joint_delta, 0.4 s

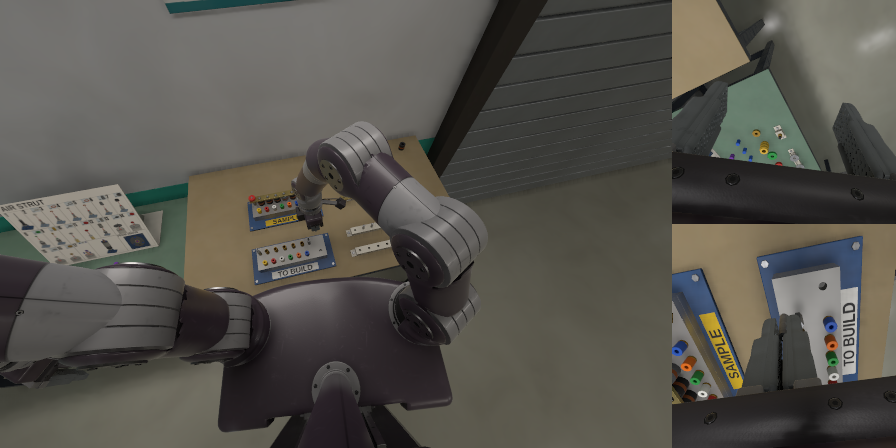R joints -35 26 45 81 -2 28 -62, 381 32 146, 0 -1 -100, -99 -15 0, 7. L joints 91 10 8 126 0 37 -28, 57 485 309, 0 -1 -100, -89 45 0, 94. Torso joints 860. Base. Camera 5 -3 867, 46 -4 -89, -9 -100 0

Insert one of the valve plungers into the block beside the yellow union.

R357605420379514594630493 L500499500501501501499500 B500500500
